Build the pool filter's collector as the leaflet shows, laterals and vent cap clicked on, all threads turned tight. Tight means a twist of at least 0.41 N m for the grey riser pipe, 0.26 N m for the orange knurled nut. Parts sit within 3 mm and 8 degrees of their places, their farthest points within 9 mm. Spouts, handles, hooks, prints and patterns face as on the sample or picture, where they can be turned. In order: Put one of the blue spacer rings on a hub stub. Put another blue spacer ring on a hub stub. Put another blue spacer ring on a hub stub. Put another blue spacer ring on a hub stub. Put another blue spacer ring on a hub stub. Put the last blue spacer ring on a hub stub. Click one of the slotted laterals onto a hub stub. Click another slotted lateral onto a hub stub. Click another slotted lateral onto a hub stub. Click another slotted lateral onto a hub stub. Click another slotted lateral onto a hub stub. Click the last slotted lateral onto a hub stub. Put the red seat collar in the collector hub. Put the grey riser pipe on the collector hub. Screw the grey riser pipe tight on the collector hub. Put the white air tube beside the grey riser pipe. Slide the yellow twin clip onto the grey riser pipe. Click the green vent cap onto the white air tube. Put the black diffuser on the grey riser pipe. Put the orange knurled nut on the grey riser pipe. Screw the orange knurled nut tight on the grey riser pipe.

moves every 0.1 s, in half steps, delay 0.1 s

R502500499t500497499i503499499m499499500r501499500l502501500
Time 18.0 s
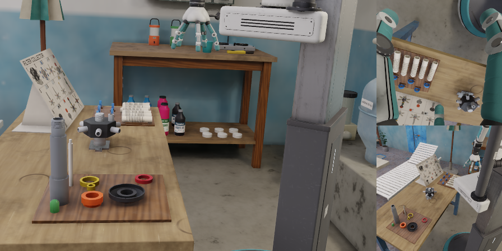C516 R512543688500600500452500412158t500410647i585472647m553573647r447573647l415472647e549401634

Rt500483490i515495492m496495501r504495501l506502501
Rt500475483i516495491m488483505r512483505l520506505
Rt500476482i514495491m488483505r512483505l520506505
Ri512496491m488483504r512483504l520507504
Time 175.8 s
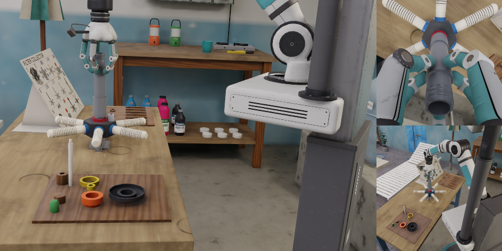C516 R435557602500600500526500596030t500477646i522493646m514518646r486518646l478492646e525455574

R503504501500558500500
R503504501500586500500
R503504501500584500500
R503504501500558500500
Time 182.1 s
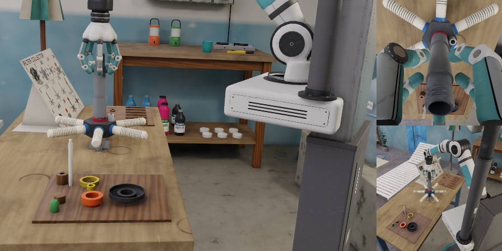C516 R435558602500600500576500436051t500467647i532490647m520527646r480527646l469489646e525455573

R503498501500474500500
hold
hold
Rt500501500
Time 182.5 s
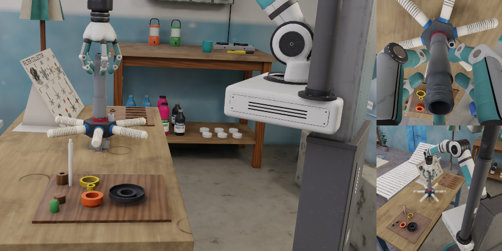C516 R435558602500600500586500449051t500467647i532490647m520527646r480527646l469489646e525455574

Rt500504500i496502500m498497500r502497500l503502500
R503498501500502500500t500508500i492503500m496494500r504494500l507503500
Rt500510500i490503500m494492500r506492500l510503500
R503498501500502500500t500505500i495502500m496495500r506492500l505501500
R503498501500504500500t500505500i495502500m497496500r503496500l505501500
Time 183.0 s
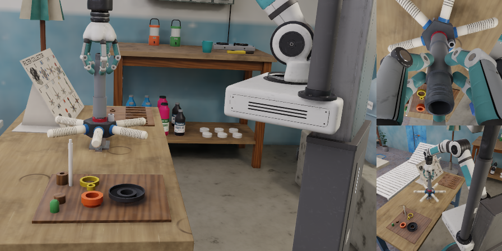C516 R435558602500600500585500448036t500475647i524492647m515521647r484522647l475492647e525455574

Rt500502499i497501499m499499499r501499499l502501499
R503498501498506501500t500511495i484505492m491488493r508489493l515505493
R503498501498520501500t500520489i473509483m484478484r516478484l526509484
R503498501500538500500t500522487i470510480m482475481r518475481l530509481
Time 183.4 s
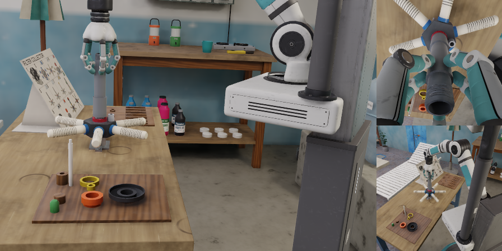C516 R435558602500600500583500444032t500477646i522493647m514520646r486520646l477493646e525455574

R504498500500566500500
R504496500500590500500m482477482r516476482l528508482
R503496501500602500500
R503496501500606500500m482477482r516475482
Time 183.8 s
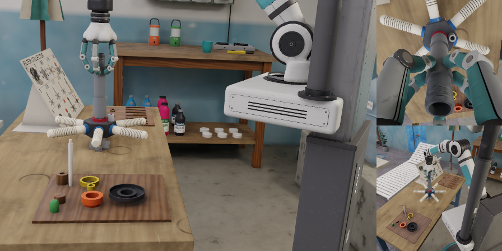C516 R435558602500600500542500409031t500478646i522493646m514519646r486520646l478493646e525455574

R503496501500606500500
R503496501500606500500
R502496499500606500500
R502496499500606500500
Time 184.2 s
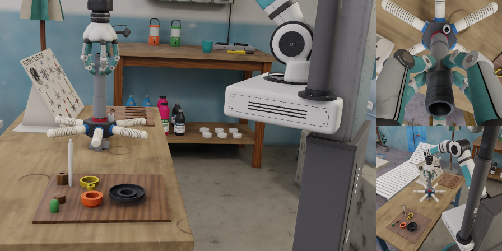C516 R435558602500600500464500407031t500478646i522493646m514519646r486520646l478493646e525455574

R503496501500606500500
R503496501500606500500
R503496501500608500500
R501496502500608500500
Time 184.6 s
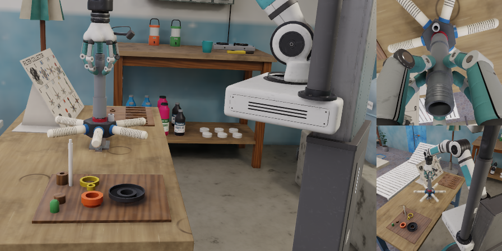C516 R435558602500600500408500460031t500478646i522493646m514519646r486520646l478493646e525455574

R501496502500606500500
R501496502501606502500
R501496502501606502500
R501496502498606501500
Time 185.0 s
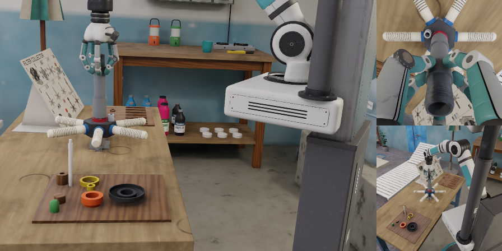C516 R435558602500600500408500538031t500478646i522493646m514519646r486520646l478493646e525455574

R501496502498606501500
R501496502500606500500
R503496501500606500500
R504496503500608500500
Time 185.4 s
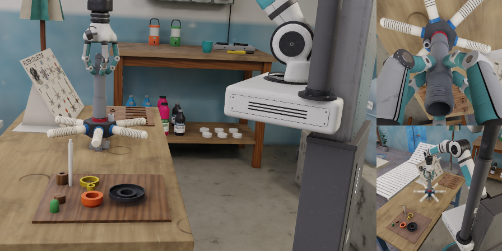C516 R435558602500600500462500593031t500478646i521493646m514519646r486520646l478493646e524455574

R504496503500608500500
R504496503500606500500
R504496503501606502500i472511480r515475482l528509481
R504496503500606500500
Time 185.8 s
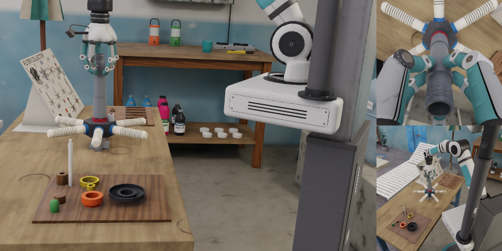C516 R435558602500600500540500591031t500478646i521493646m514519646r486520646l478493646e525455574

R503496501500606500500
R503496501500604500500
R503496501500596500500
R504496503500586500500
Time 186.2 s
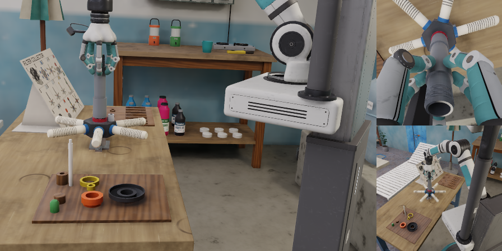C516 R435558602500600500593500537031t500478646i521493646m514519646r486519646l478493646e525455574

R504496500500568500500
R504496500500546500500
R504496500500524500500
R504496500500510500500
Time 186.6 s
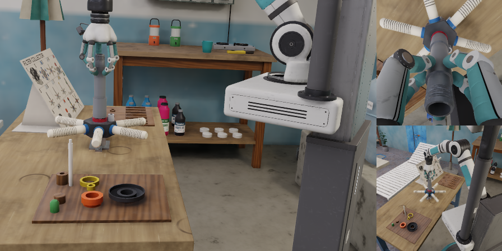C516 R435558602500600500600500493031t500478646i521493646m514519646r486519646l478493646e524455574

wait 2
R504496500500498500500t500514493i480507489m488484489r511482489l520507489
Rt500503499i495502498m497496498r503495498l505502498
R503496501500496500500t500499500i501500500m500501500r500501500l499500500
hold
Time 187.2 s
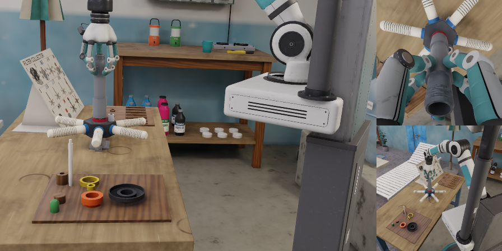C516 R435558602500600500600500491032t500477646i522493647m514519646r485520646l477492646e525455574

Rt500500499i500500499m500500499r500500499
R504498500500494500500t500500499i500500499m500500499r500500499l500500499
R504498500501478502500t500497499i503499499m502502499r498502499l497499499
R503498501501460502500t500492500i508497500m505506500r495507500l492498500
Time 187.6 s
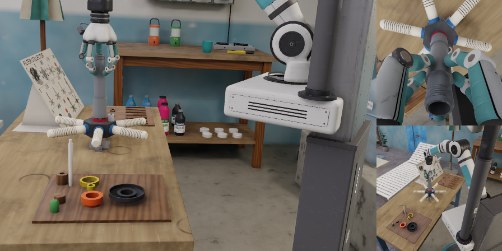C516 R435558602500600500600500494036t500475646i524493646m515521646r484521646l476491647e524455574

R503496501500432500500t500491500i508497500m505506501r496506501l491498500
R503496501500408500500t500494501i505498501m503504501l495499501
R503498501500398500500t500498500
R503498501500396500500
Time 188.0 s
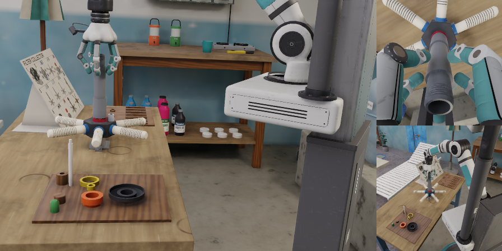C516 R435558602500600500591500541050t500466646i531490646m519526646r480527646l468489646e525455574

R503498501500394500500t500501500
R503498501500394500500
R503498501500394500500
R503498501500394500500
